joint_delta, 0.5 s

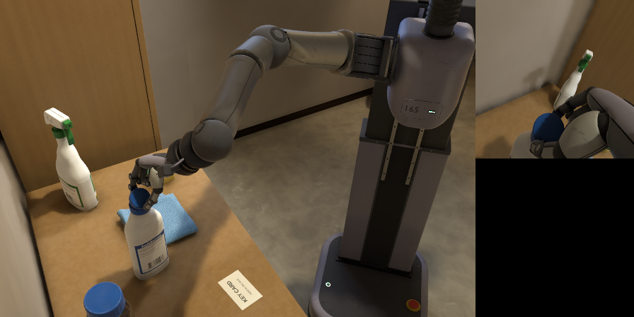R joints 121 44 40 58 73 84 -45, 590 -499 226, 38 -29 -88, -46 -88 9, 21, tips 14 16 104, 12 61 105, 5 38 53, -9 35 47. Torso joints 784. Camera 1136 -120 839, -73 -25 -63, -30 95 -2

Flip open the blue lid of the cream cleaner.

R508483571452593507484520t499486500i500515500m500499506r500499506
